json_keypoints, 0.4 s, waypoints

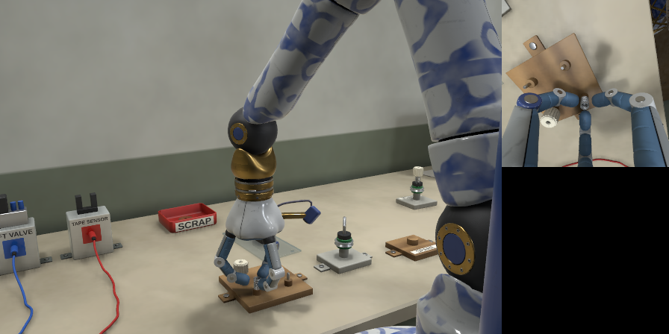R 401 86 31, 0 0 -100, -56 83 0, 22, tips 0 -19 133, 17 10 133, -17 9 133. Base. Camera -187 387 379, 87 -44 -23, -45 -89 -3
{"arm": {"points": [400.4, 86.6, 150.9, 412.5, 68.7, 31.0, 388.9, 103.7, 30.9], "thumb": [0.0, -19.1, 132.7], "index": [16.6, 9.5, 132.5], "middle": [-16.6, 9.3, 132.7]}, "base": [0.0, 0.0, 0.000]}

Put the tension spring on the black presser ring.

{"arm": {"points": [400.3, 86.7, 144.7, 411.6, 70.2, 24.8, 389.9, 102.4, 24.6], "thumb": [0.0, -16.1, 132.7], "index": [14.6, 8.5, 132.5], "middle": [-13.6, 8.3, 132.7]}, "base": [0.1, 0.2, 0.000]}
